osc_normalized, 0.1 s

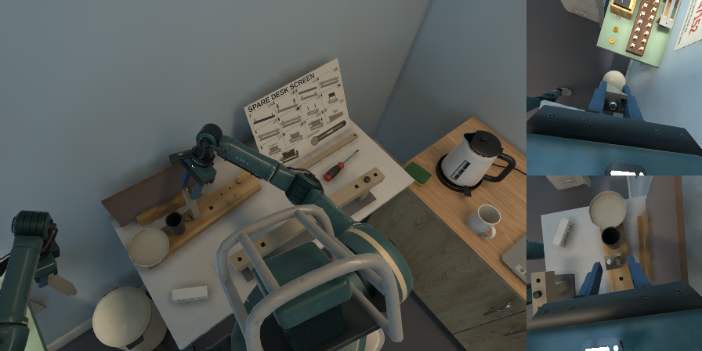R 563 -9 219, -5 50 -87, 99 11 0, 45. L 504 427 305, -5 42 -91, 99 11 0, 27. Base. Camera -16 110 1220, 42 -29 -86, -56 -83 0

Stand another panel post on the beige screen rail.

[0.000, 0.021, -0.042, 0.000, 0.000, 0.000, 0.18, 0.000, 0.000, 0.000, 0.000, 0.000, 0.000, 0.97, 0.000, 0.000, 0.000]
